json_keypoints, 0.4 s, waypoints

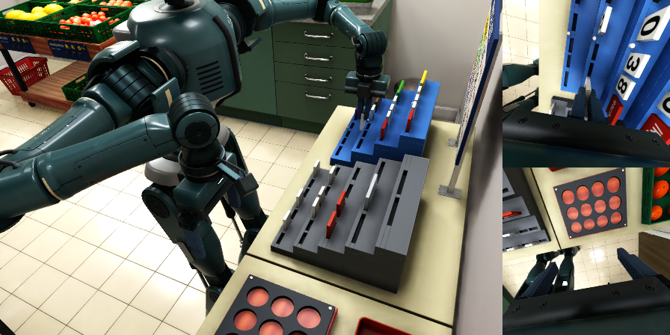R 299 -348 283, 0 0 -100, 0 -100 0, 110. L 402 276 153, 0 -2 -100, 100 0 0, 7. Base. Camera 589 -691 756, -41 66 -63, 89 45 -10
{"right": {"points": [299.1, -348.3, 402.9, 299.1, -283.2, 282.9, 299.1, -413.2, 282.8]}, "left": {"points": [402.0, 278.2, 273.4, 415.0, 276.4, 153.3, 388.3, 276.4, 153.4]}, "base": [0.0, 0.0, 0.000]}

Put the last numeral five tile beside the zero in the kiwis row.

{"right": {"points": [299.6, -347.8, 402.8, 299.5, -282.8, 282.8, 299.6, -412.8, 282.8]}, "left": {"points": [405.7, 337.9, 254.2, 415.7, 336.6, 134.2, 395.7, 336.8, 134.2]}, "base": [-0.3, 0.3, 0.000]}
